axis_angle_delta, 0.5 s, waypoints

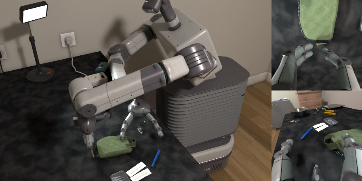R 542 472 42, 22 91 -35, 97 -24 -2, 126, tips 0 -75 146, 12 74 147, -12 77 146. L 740 465 47, 0 0 -100, 7 100 0, 22, tips 0 21 146, 12 -19 147, -12 -19 147. Camera 787 1168 765, -25 -78 -57, -95 31 0

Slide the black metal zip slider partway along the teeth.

right position: 0.1 0.0 -0.7; rotation: -0.12 0.98 -0.15 1.2; thumb: 0.0 0.0 0.0; index: 0.0 0.0 0.0; middle: 0.0 -0.8 0.3
left position: 0.0 0.2 -1.1; rotation: 0.66 -0.12 0.74 0.5; gripper: 2.3; thumb: 0.0 0.0 0.0; index: 0.0 0.0 0.0; middle: 0.0 0.0 0.0
